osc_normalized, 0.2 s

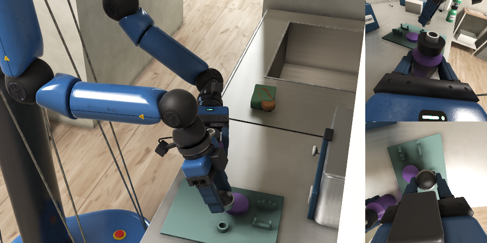R 501 -251 75, 40 -4 -92, -8 -100 0, 50. L 446 -70 46, 19 -93 -31, -98 -20 0, 63. Base. Camera 601 -983 799, -19 79 -58, 97 23 -1

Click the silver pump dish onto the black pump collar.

[-0.086, 0.250, 0.133, -0.008, -0.005, 0.112, 0.15, 0.000, 0.000, 0.000, 0.000, 0.000, 0.000, -0.21, 0.000, 0.000, 0.000]
